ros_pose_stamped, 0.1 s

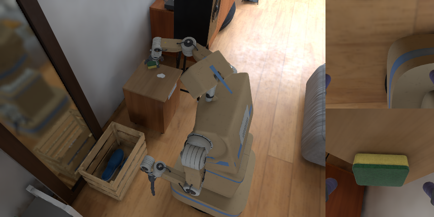R 664 -474 548, 35 -44 -82, 78 63 0, 115, tips 0 -65 146, 0 66 147. L 285 280 279, -24 0 -97, 0 -100 0, 126, tips 0 75 146, 0 -74 147. Camera 7 734 1658, 28 -57 -77, -91 -41 -3
right_pose: {position: {x: 0.6637, y: -0.4745, z: 0.5480}, orientation: {x: 0.411, y: 0.862, z: -0.130, w: 0.267}}
right_gripper: {position: 0.1148}
right_thumb: {thumb_x: 0.0000, thumb_y: -0.0651, thumb_z: 0.1463}
right_index: {index_x: 0.0000, index_y: 0.0664, index_z: 0.1471}
left_pose: {position: {x: 0.2850, y: 0.2797, z: 0.2788}, orientation: {x: 0.993, y: 0.000, z: -0.122, w: 0.001}}
left_gripper: {position: 0.1261}
left_thumb: {thumb_x: 0.0000, thumb_y: 0.0746, thumb_z: 0.1460}
left_index: {index_x: 0.0000, index_y: -0.0741, index_z: 0.1465}

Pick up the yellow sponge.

right_pose: {position: {x: 0.6769, y: -0.4891, z: 0.5301}, orientation: {x: 0.410, y: 0.862, z: -0.130, w: 0.268}}
right_gripper: {position: 0.1051}
right_thumb: {thumb_x: 0.0000, thumb_y: -0.0611, thumb_z: 0.1473}
right_index: {index_x: 0.0000, index_y: 0.0564, index_z: 0.1491}
left_pose: {position: {x: 0.2849, y: 0.2797, z: 0.2787}, orientation: {x: 0.993, y: 0.000, z: -0.122, w: 0.001}}
